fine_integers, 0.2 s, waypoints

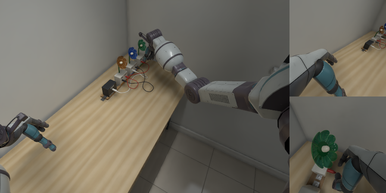R 790 -706 67, 27 27 -92, -7 -95 -30, 12, tips 24 35 133, 26 81 135, 9 54 93. L 804 132 180, -33 -33 -88, -90 38 20, 119, tips 22 14 152, 30 -130 154, 6 -130 154. Base. Camera 309 264 795, 31 -62 -72, -88 -48 4
78963,-70577,6708,-28182,1596,-3759,1242,2420,3492,13296,2624,8140,13531,876,5407,9281,80400,13214,17976,15154,-21788,1179,11900,2154,1363,15191,2990,-12960,15360,580,-13011,15448,0,0,0

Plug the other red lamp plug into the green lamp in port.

75231,-70912,8306,-28158,1573,-3713,1255,2427,3498,13297,2626,8133,13536,877,5409,9294,80390,13206,17986,15156,-21793,1176,11900,2154,1363,15191,2991,-12959,15360,582,-13011,15448,-2,-1,1
